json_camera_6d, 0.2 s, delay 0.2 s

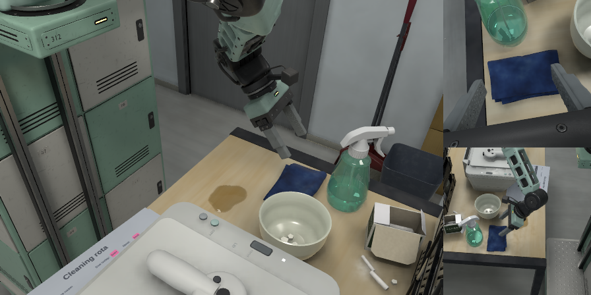R 147 -14 812, 52 81 25, -49 53 -69, 80. Camera 606, 1 -79 -61
{"arm": {"position": [0.147, -0.014, 0.812], "rotation": [0.694, -0.235, -0.681, -0.494, 0.533, -0.687], "gripper": 0.080}}

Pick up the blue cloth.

{"arm": {"position": [0.149, -0.004, 0.816], "rotation": [0.690, -0.230, -0.686, -0.501, 0.531, -0.683], "gripper": 0.080}}
